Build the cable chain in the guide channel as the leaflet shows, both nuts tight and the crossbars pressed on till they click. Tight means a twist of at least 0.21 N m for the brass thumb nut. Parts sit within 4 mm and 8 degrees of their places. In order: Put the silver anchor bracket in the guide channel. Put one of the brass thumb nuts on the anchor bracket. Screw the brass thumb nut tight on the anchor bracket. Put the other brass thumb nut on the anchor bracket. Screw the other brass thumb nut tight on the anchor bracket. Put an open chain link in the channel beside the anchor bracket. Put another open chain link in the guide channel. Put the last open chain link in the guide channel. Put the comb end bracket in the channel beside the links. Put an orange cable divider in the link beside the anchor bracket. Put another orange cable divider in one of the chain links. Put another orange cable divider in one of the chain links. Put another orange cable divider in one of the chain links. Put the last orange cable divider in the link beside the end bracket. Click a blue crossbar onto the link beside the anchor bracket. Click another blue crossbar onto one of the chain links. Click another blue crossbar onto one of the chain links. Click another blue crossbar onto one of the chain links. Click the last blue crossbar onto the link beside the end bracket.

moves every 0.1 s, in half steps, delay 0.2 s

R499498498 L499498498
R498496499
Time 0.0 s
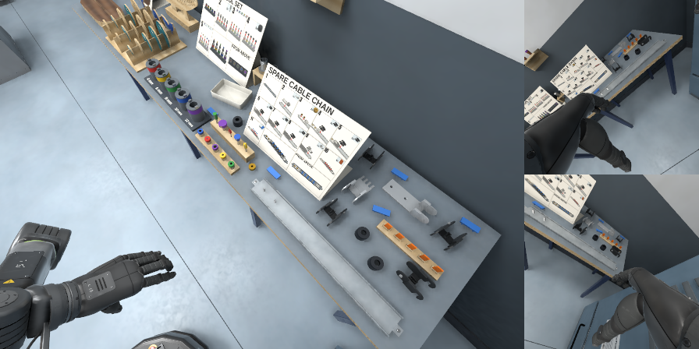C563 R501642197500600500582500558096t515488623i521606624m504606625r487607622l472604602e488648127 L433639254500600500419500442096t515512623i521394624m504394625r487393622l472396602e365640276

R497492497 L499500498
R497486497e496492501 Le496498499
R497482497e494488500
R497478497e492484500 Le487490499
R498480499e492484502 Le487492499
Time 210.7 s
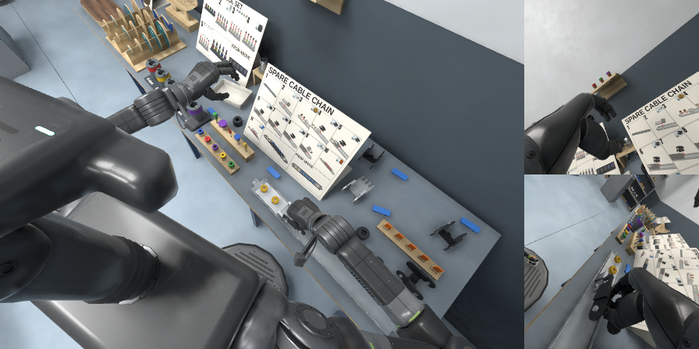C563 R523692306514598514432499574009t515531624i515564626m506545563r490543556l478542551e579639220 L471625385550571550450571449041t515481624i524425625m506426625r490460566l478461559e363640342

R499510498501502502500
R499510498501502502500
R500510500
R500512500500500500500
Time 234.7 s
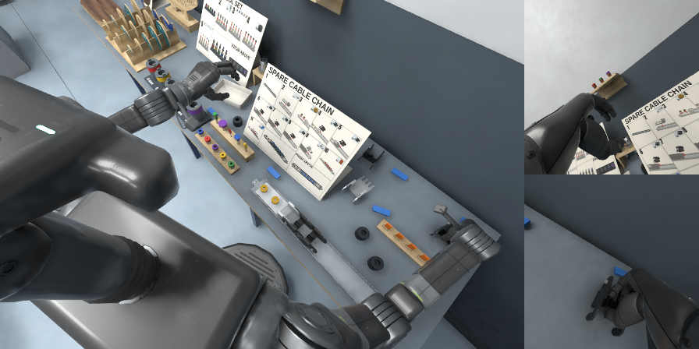C563 R643703296500600500587500549007t515531624i515564625m507544569r490540562l479540555e559663238 L471625385550571550450571449041t515481624i524425625m506426625r490460566l478461559e363640342

R500482500
R498460494501502498500m500500497r500501497l500501498
R496438485504506493500e492508486
R485426469509510481500m500500497l500501498
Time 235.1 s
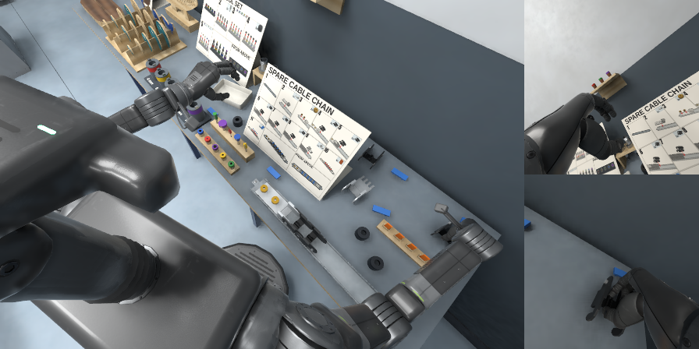C563 R643700296500600501587499549008t515531624i515564625m507544566r490541559l479540553e560663237 L472625386550571550450571449041t515481624i524425625m506426625r490460566l478461559e363640342

R466420453516514467500
R447422442519518457500m500501498r500501499l500501499
R430428440521520455500
R418438444517522458500
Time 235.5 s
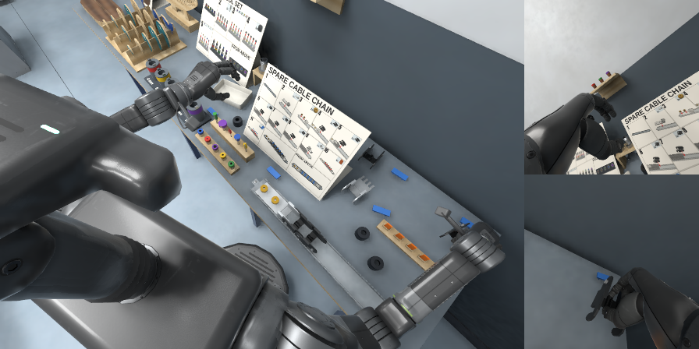C563 R638684287522597509589476539008t515531624i515564625m507544563r490541557l478541551e549671227 L472625386550571550450571449041t515481624i524425625m506426625r490460566l478461559e363640342

R409448448512524461500
R406460451508526469500e378528471
R401470450504530476500r499501499e397512458
R405478447503536489500e423502455
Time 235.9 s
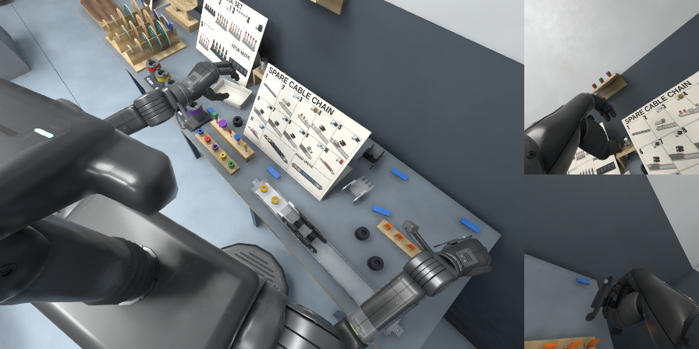C563 R621673276550586512583449521008t515531624i515564625m507545562r490542556l478542551e524679219 L471625385550571550450571449041t515481624i524425625m506426625r490460566l478461559e363640342

R409488442501540502500e452496461
R422498436500544516500e485492467
R438508432502546529500e517490472
R460514428504546536500e531494492
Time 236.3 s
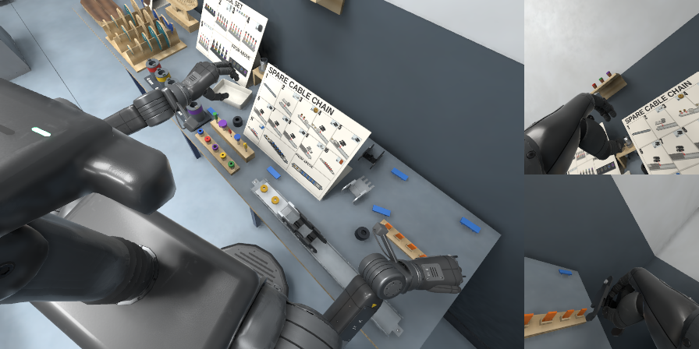C563 R602670263552585499585448496008t515531624i515564625m507545562r490543556l478542551e512679210 L471625385550571550450571450041t515481624i524425625m506426625r490460566l478461559e363640342

R479520425507544540500e523504516
R497524422510542543500e519508532
R509528421514540542500e524506535
R521528419516540537500e531504531
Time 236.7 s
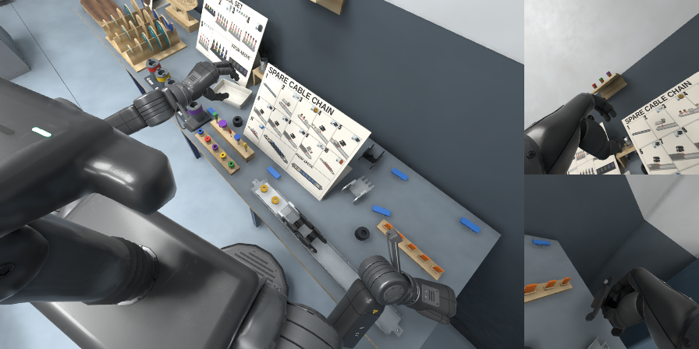C563 R595674247526596492590473466008t515531624i515564625m507545562r490543556l478542551e516679211 L471625385550571550450571450041t515481624i524425625m506426625r490460566l478461559e363640342

R530530421515540531500e536502525
R529526440512534522500e532498518
R520518466508524512500e520498513
R508508485502514506500
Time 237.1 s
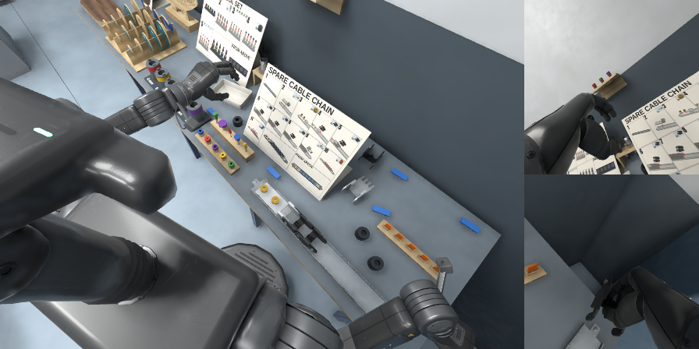C563 R599680233504600498582496443008t515531624i515564625m507545562r490543556l478542551e521679216 L471625385550571550450571449041t515481624i524425625m506426625r490460566l478461559e363640342

hold
hold
hold
hold
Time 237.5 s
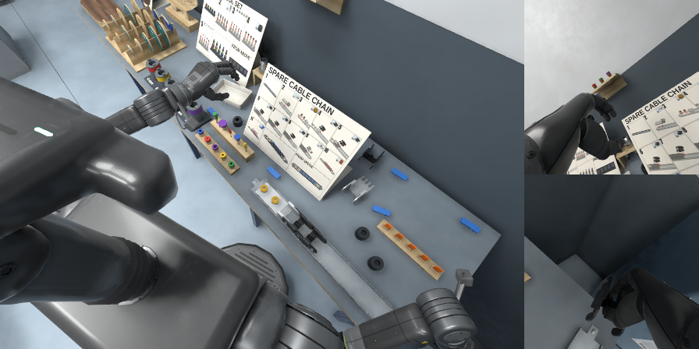C563 R600681230500600500577500436008t515531624i515564625m507545562r490543556l478542551e524679218 L471625385550571550450571450041t515481624i524425625m506426625r490460566l478461559e363640342

hold
hold
R502500501
hold
R502500501
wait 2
R501498502
B502506505
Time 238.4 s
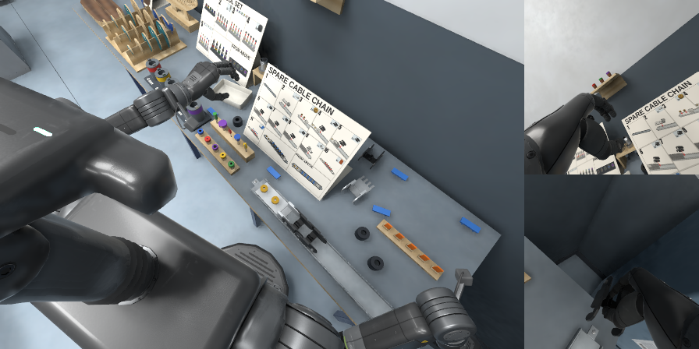C563 R601682230500600500577500436008t515531624i515564625m507545562r490543556l478542551e524679217 L471625385550571550450571450041t515481624i524425625m506426625r490460566l478461559e363640342

B504517513
B507529523
B509540532
B511549539
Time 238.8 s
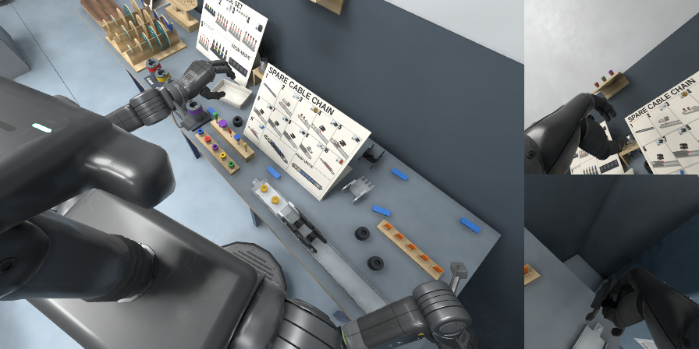C563 R598682238499600501579501439008t515531624i515564625m507545562r490543556l478542551e521679224 L463624389548571552452571448041t515481624i524425625m506426625r490460566l478461559e355639343

B513556544
B514559547
B513561548
B513561548
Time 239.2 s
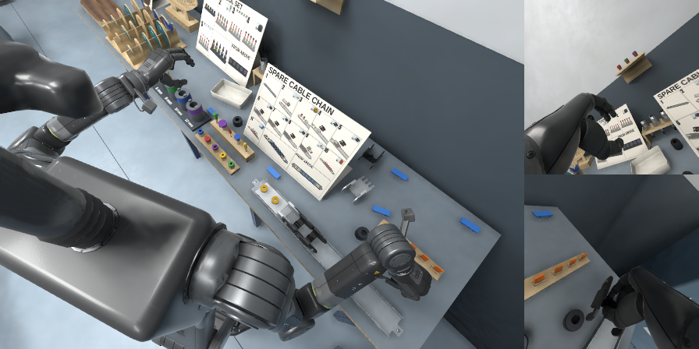C563 R580681272500600500586500449008t515531624i515564625m507545562r490543556l478542551e507679248 L428625405541571557459571442041t515481624i524425625m506426625r490460566l478461559e327639345

B512557545
B511550540
Rt502528489 B510542534
B508531525
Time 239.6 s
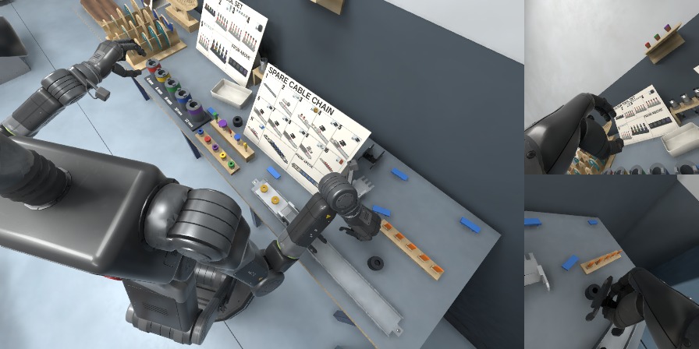C563 R558681305500600500592500461008t515531624i515564625m507545562r490543556l478542551e489679270 L389625416534571562467571437041t515481624i524425625m506426625r490460566l478461559e298640343

B505520516
hold
hold
hold
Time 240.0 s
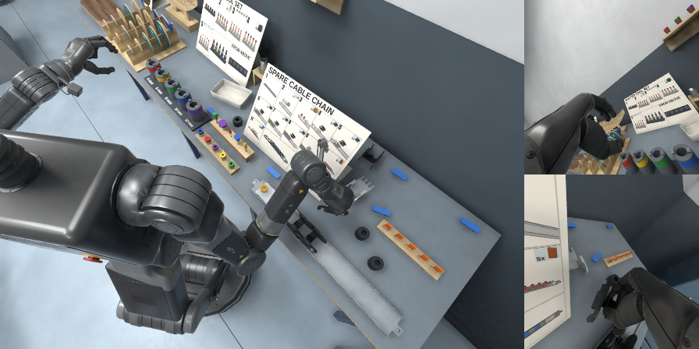C563 R548681317500600500594500466008t514531624i515564625m507545562r490543556l478542551e482679278 L374625419530571564471571436041t515481624i524425625m506426625r490460566l478461559e288640342

hold
hold
hold
hold
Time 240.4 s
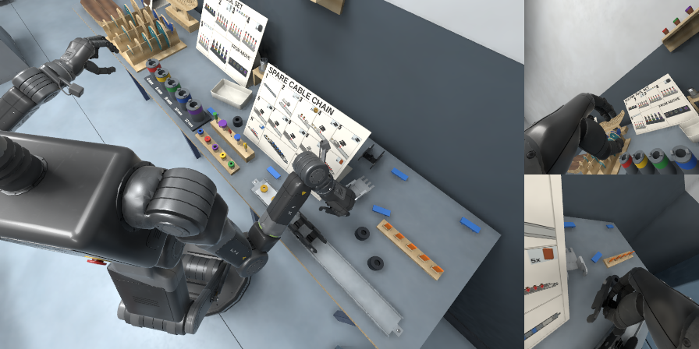C563 R550682316500600500594500466008t513531624i515564625m507545562r490543556l478542551e482679278 L375625418530571564470571436041t515481624i524425625m506426625r490460566l478461559e287640341

hold
hold
R502492493501504502500
R500484485501508502500
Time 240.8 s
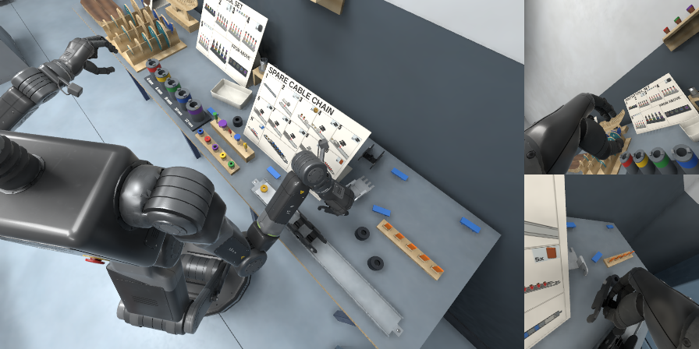C563 R549682316500600500594500466008t513531624i515564625m507545562r490543556l478542551e481679278 L375625418530571564470571436041t515481624i524425625m506426625r490460566l478461559e287640341

R500474469501512504500e507498509
R499466452504516505500e487508551
R492466432504522507500e465512601
R480478420503526510500t505528489i505472488e460508611
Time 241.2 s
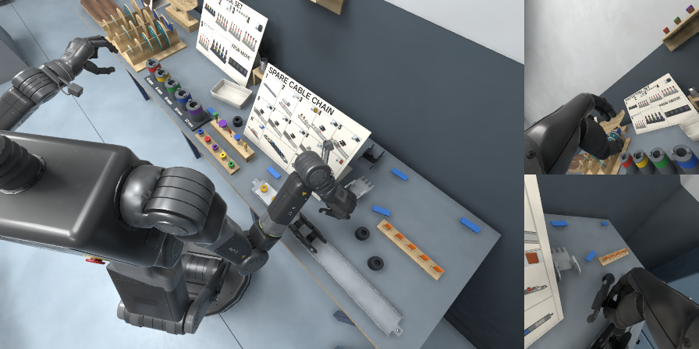C563 R549677310498600502591503458008t513531624i515564625m507545562r490543556l478542551e482679283 L375625418530571564470571436041t515481624i524425625m506426625r490460566l478461559e287639341

R467498416502532508500e459504561
R463520417499536502500e450508507
R469544424492538494500
R481560439489536491500e424510465
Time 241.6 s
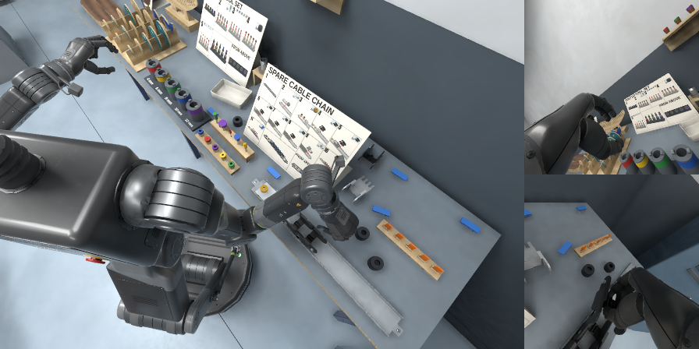C563 R543676293494600505579508440008t513531624i517564625m507545562r490543556l478542551e472681296 L375625419530571564470571436041t515481624i524425625m506426625r490460566l478461559e287640341

R492564463492526492500e442506447
R502560483495516495500e464502437
R503542497t506528489e483500453
R502524499498502501500e492498469
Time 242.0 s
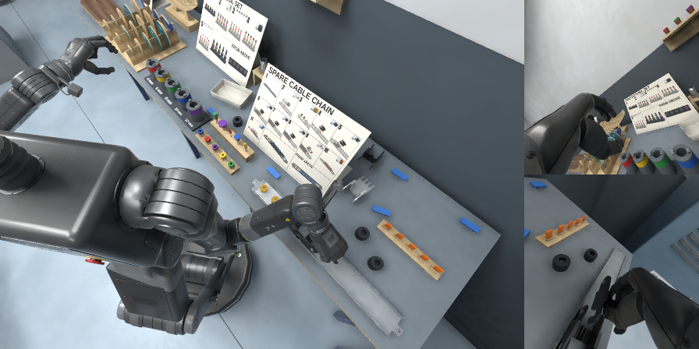C563 R541689283500600501566501425008t513531624i518564625m507545562r490543556l478542551e460682287 L375625418530571564471571436041t515481624i524425625m506426625r490460566l478461559e287640341

Re498500486
hold
hold
hold
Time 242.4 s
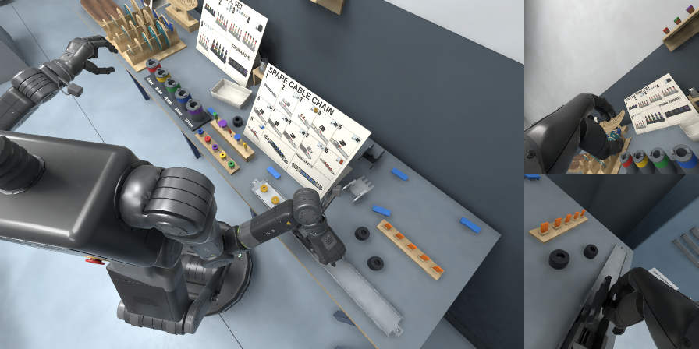C563 R541692283500600500566500424008t515531624i518564625m507545562r490543556l478542551e459682283 L375625418530571564470571436041t515481624i524425625m506426625r490460566l478461559e287639341

hold
R501502502499504498500t506528489
R501504502497510497500e503500495
R501506504495512497500e506500490
R502508501496510499500e505498488
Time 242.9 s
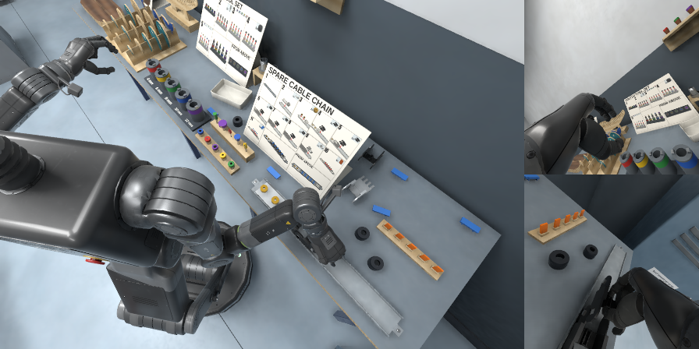C563 R541692283501600499563499422008t517531624i517563625m507545562r490543556l478542551e459682283 L375625418530571564471571436041t515481624i524425625m506426625r490460566l478461559e287640341

R501510502496508501500e503498489
R501512502e501498487
R501512502e499500488
R502512501e496500487
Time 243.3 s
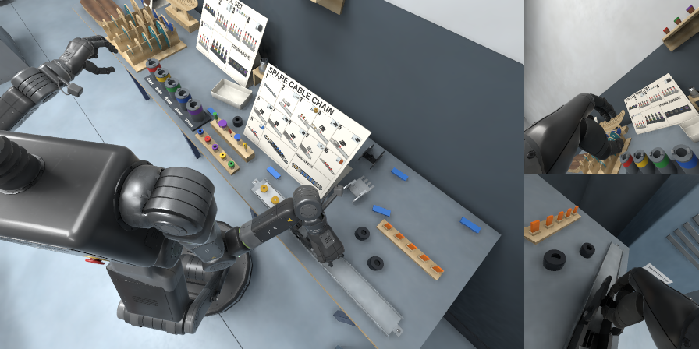C563 R541694283501600496558496419008t517531624i517563625m507545562r490543556l478542551e460682280 L375625418530571564470571436041t515481624i524425625m506426625r490460566l478461559e287639341

R500510500e496500487
R501510502e498498486
R501510502e498498486
R502510501e498498486
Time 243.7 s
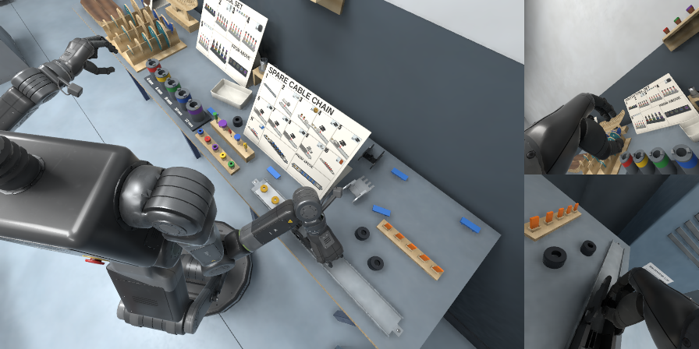C563 R541697283501600496558497419008t516531624i517563625m507545562r490543556l478542551e460682277 L375625418530571564471571436041t515481624i524425625m506426625r490460566l478461559e287640341

R502512501e499500488
R501512502e499500488
R501510502e498498486
R501510502e498498486
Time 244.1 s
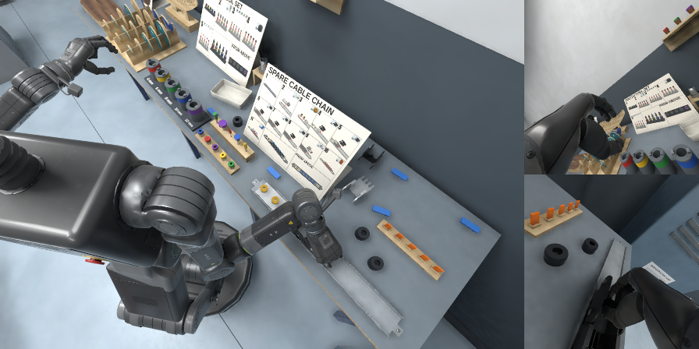C563 R541700283501600496559497419008t516531624i518563625m507545562r490543556l478542551e459681275 L375625418530571564471571436041t515481624i524425625m506426625r490460566l478461559e287640341

R501512502e499498488
R501512502e499498488
R501510502e500498485
R501500502e499500502
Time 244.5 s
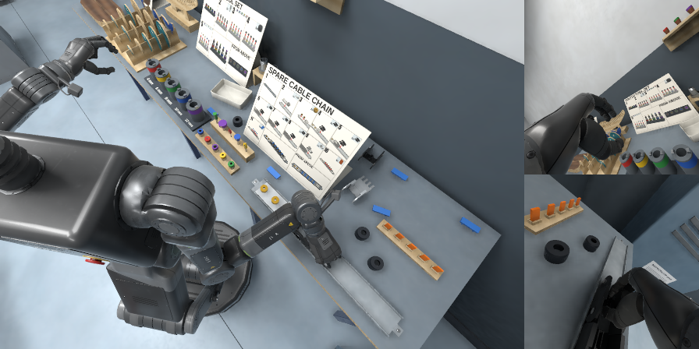C563 R541702283501600496559496419008t516531624i518564625m507545562r490543556l478542551e459681272 L375625418530571564471571436041t515481624i524425625m506426625r490460566l478461559e287640341

hold
hold
hold
hold
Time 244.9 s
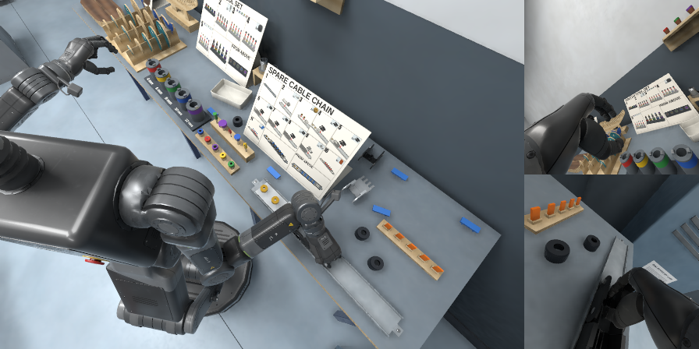C563 R541702283501600497559497419008t516531624i518564625m507545562r490543556l478542551e459681272 L375625418530571564471571436041t515481624i524425625m506426625r490460566l478461559e287639341

hold
Rt505523492i502476490
Rt502509498i500491498
Rt500499500i501500500
Rt500499500i501501500
Rt500498500i501501500
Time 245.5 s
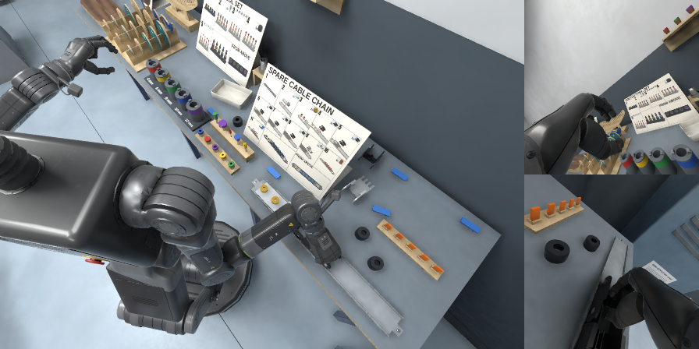C563 R541702283501600497559497419010t516530624i517565626m507545562r490543556l478542551e459681272 L375625418530571564471571436041t515481624i524425625m506426625r490460566l478461559e287639341

Rt500498500i500501500
Rt500493500i500504500m500500501r500500501l500500501
Rt500490500i499507500m500499505r500498504l500498504
Rt499490500i498505500m500498507r500499503l500499503
Rt499493500i498501500m500498508r500499506l501498505
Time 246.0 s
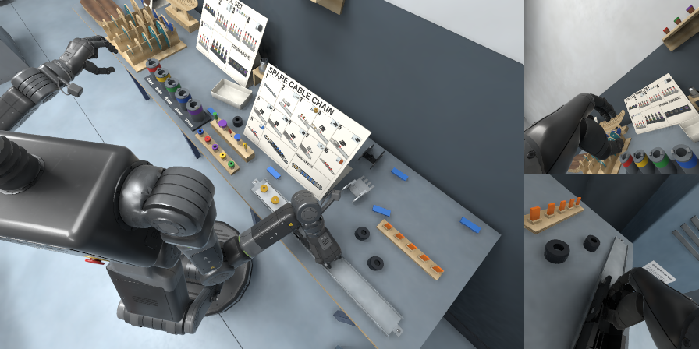C563 R541702283501600497559497419015t516526624i518569626m507545563r490543556l478542551e459681272 L375625418530571564471571436041t515481624i524425625m506426625r490460566l478461559e287639341

R501498502t499495500m499500506r500499505l501500503
R501490502t499497500m499501504r500500504l500501503
R502476499t499500500m500500502r500500502l500500502
R502456499t500503500m500500502r500500502
